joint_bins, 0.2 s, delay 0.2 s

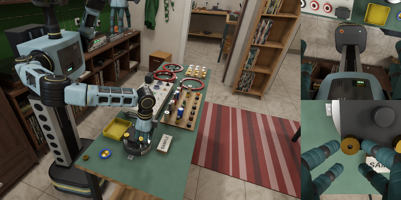R joints 95 38 -107 64 -80 79 124, 590 -281 105, 0 0 -100, 15 99 0, 27, tips 19 -22 131, 19 21 131, -19 18 131, -19 -19 130. L joints 154 -6 -128 47 -18 111 -46, 412 0 510, 0 0 -100, 0 -100 0, 112, tips 19 66 131, 19 -66 131, -19 -66 131, -19 66 131. Torso joints 676. Base. Camera 702 -811 680, -14 82 -56, 98 19 3

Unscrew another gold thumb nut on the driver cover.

130 129 124 130 129 125 134 9 128 134 125 128 116 122 128 116 122 128 140 123 128 128 128 128 128 128 128 255 128 128 128 128 128 128 128 128 128 128 128 128 128 128 128 128
